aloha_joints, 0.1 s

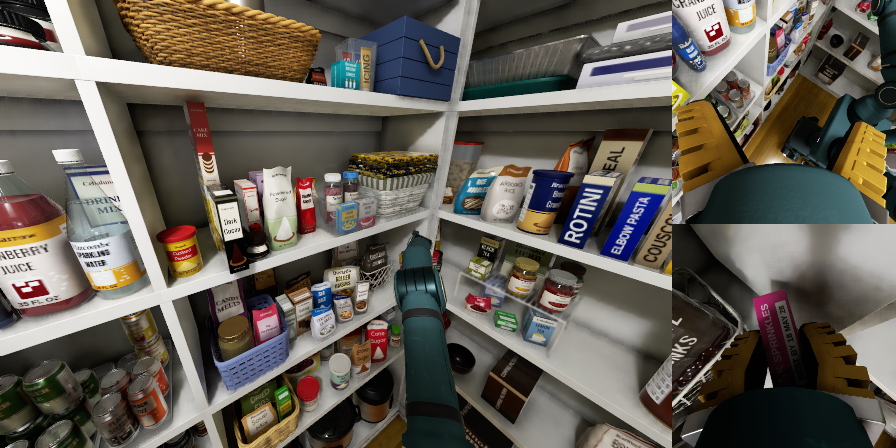R joints 32 52 -41 44 38 34 152, 596 -782 146, 50 -46 -73, -65 -76 3, 30. L joints -10 -12 -18 85 25 90 110, 393 276 534, 31 -70 -64, -90 -44 5, 87. Torso joints 174. Camera 87 -53 659, 76 -52 -38, -57 -82 0
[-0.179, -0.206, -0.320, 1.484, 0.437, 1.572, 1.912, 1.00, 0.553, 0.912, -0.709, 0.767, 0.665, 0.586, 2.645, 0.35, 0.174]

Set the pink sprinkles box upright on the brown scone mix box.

[-0.179, -0.207, -0.320, 1.485, 0.437, 1.573, 1.912, 1.00, 0.557, 0.934, -0.719, 0.745, 0.665, 0.583, 2.674, 0.29, 0.174]
